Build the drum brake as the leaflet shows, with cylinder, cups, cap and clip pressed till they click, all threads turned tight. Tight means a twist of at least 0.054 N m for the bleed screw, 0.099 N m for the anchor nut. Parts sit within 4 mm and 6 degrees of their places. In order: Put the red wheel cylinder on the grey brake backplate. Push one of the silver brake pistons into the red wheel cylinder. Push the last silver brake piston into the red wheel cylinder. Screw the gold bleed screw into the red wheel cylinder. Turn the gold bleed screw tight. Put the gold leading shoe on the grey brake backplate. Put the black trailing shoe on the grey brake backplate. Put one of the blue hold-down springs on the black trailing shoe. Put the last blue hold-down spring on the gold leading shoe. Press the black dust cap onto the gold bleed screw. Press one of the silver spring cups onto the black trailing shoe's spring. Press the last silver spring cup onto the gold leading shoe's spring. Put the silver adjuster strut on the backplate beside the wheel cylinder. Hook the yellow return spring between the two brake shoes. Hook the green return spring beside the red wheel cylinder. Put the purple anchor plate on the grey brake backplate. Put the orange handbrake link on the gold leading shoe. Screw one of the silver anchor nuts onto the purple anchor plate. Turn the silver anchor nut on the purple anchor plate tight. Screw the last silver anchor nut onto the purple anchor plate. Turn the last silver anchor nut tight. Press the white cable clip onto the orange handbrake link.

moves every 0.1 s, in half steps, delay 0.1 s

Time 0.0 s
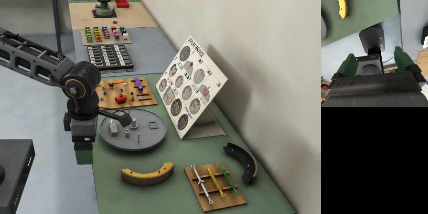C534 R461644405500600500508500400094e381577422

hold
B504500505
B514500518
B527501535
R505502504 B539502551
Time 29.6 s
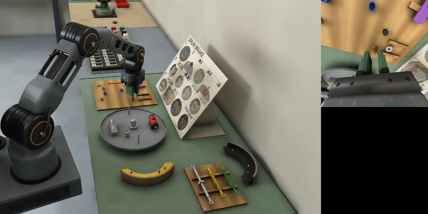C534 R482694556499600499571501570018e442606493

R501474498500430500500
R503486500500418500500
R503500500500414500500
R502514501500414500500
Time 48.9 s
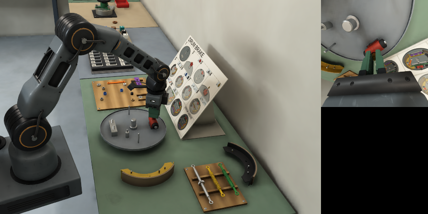C534 R506686504500600500522500598010e447590465

R500500500500516500500
R500500500500546500500
R500500500500574500500
R502500501500596500500
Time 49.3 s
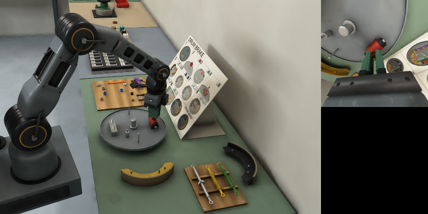C534 R506686504500600500538500593010e447590465

R502500501500608497500
R502500501500610497500
R502500501500610500500
R502500501500610500500
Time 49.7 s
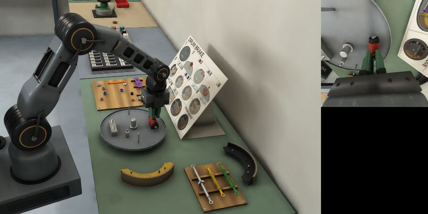C534 R505686503500600500592500539010e447590465

R503500502500610497500
R503500502500612497500
R503500502498612499500
R503500502500610500500
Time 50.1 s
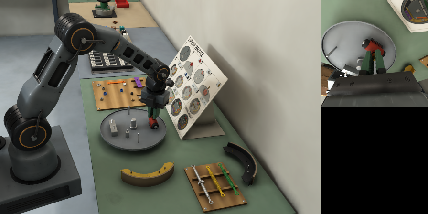C534 R505686503499600500585500447010e447590465

R503500502500610497500
R503500502500610497500
R504500501500612497500
R504500501500612497500
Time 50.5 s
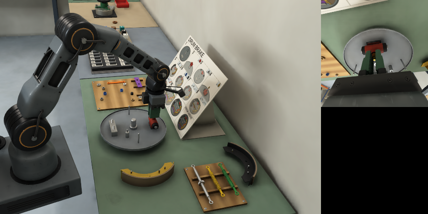C534 R505686504499600500516500401010e447590465

R504500501500610497500
R506500499500610497500
R506500499500612497500
R504500498498612499500
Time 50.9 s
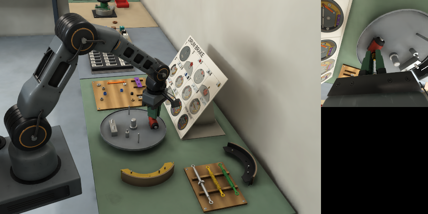C534 R505686504499600500445499416010e447590465

R504500498498612499500
R504500498500610497500
R504500498498610499500
R504500498498612499500
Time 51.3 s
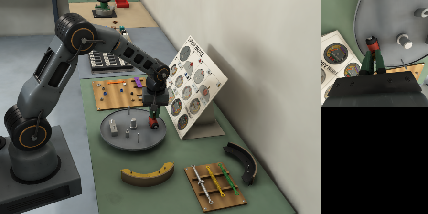C534 R505686504499600500400499497010e447590465

R502500497498602499500
R502500497498584499500
R501500498498558499500
R501500498498526499500
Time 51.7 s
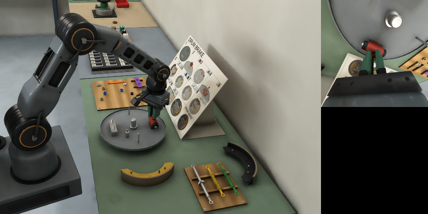C534 R506686504499600501419499559010e447590465

hold
hold
R501500498498500499510
R501500498498500499508
hold
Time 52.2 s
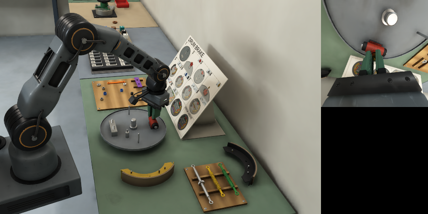C534 R506686504500600500427500568010e447590465

hold
R500500500500494500500
R500500500500470500500
R500500500500440500500
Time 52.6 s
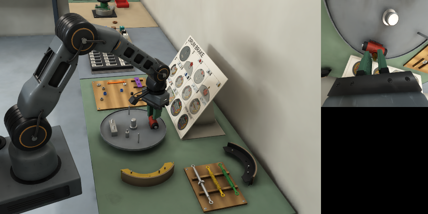C534 R506686504500600500426500568018e447590465

R500500500502414501500
R500500500500398503500
R500500500499390502500
R500500500500388500500
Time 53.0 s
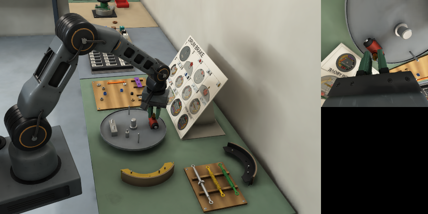C534 R506686504499600500401499512018e447590465

R500500500502388501500
R500500500502390501500
R500500500500390500500
R500500500500390500500
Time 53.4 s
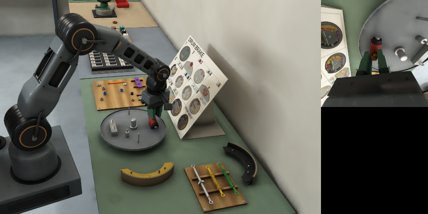C534 R506686504500600500426500433018e447590465

R500500500500388500500
R500500500499388502500
R500498500499388502500
R500500500502390501500
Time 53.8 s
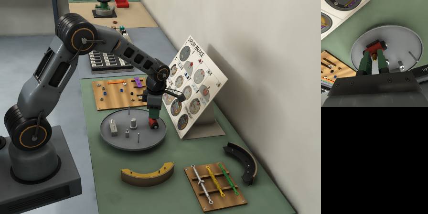C534 R506686504500600500491500400018e447590465

R500500500502390501500
R500500500500388500500
R500500500500390500500
R500500500499390502500
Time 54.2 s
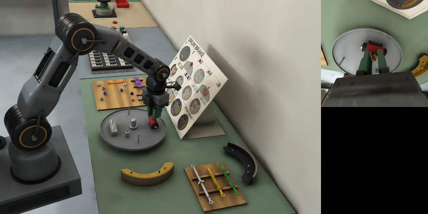C534 R506686504500600500576500436018e447590465

R501500498499390502500
R500500500502388501500
R500500500502388501500
R500500500500390500500
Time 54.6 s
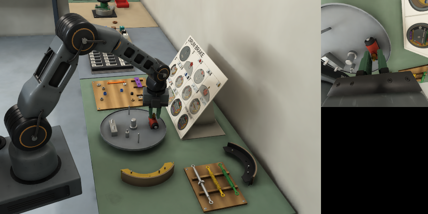C534 R506686504500600500599500515018e447590465

R500500500500390500500
R500500500500392500500
R500500500500406500500
R500500500500426500482
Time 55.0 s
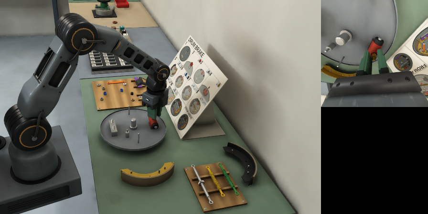C534 R506686504500600500555500584018e447590465

R500500500500458500500
R500500500500486500500
hold
hold
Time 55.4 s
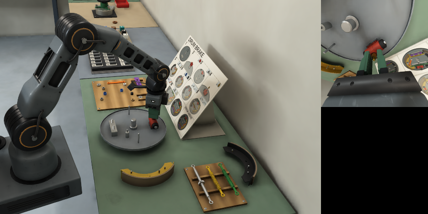C534 R506686504500600500522500598016e447590465

hold
R500500500500506500500
R500500500500530500500
R502500501500560500500
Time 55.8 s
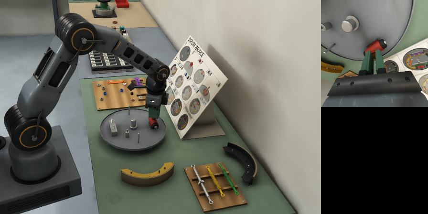C534 R506686504500600500524500597010e447590465

R502500501500586500500
R502500501500604500500
R502498501501610498500
R502498501500610497500
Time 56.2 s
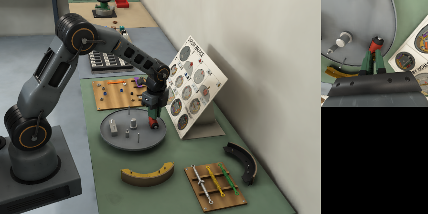C534 R506686503500600499568501574010e447590465

R502498501498612499500
R503498502500612500500
R503500502501612498500
R503500502500612497500
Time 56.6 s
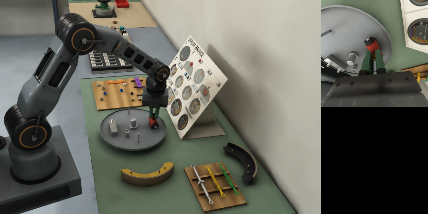C534 R505686503499600500599501487010e447590465

R503500502500610497500
R503500502500610497500
R504500501500612497500
R504500501501612498500
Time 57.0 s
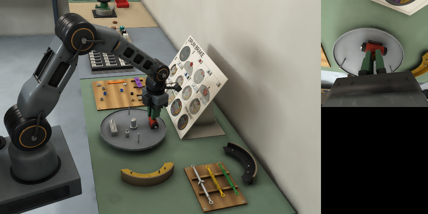C534 R505686503500600500556500417010e447590465

R504500501501612498500
R504500501498612499500
R506500499498612499500
R506500499500612497500
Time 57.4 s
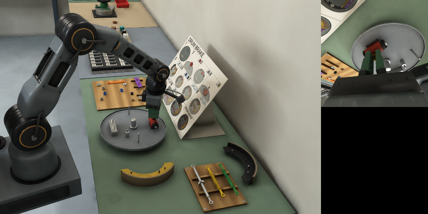C534 R505686504499600500474500403010e447590465

R506500499500612497500
R504500498498612499500
R504500498498610499500
R504500498498610499500
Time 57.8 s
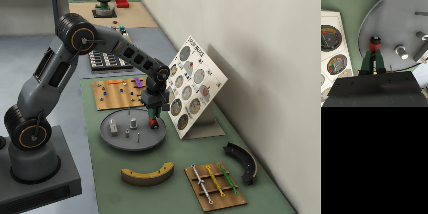C534 R505686504499600500410499456010e447590465

R504500498498612499500
R504500498498610499500
R504500498498596499500
R502500497498574499500
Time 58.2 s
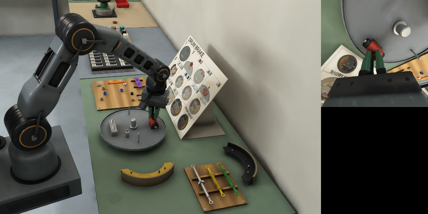C534 R505686504499600501407499538010e447590465

R501500498498542499500
hold
hold
hold
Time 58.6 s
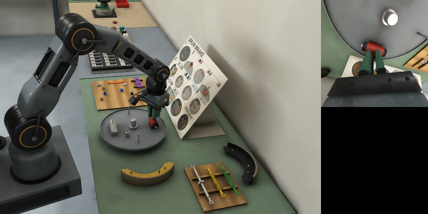C534 R506686504500600501426499568010e447590465

R501500498498500499510
R501500498498500499508
hold
hold
hold
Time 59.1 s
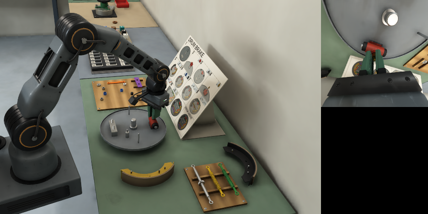C534 R506686504500600500426500568010e447590465

hold
R500500500500484500500
R500500500499456502500
R500500500499426502500
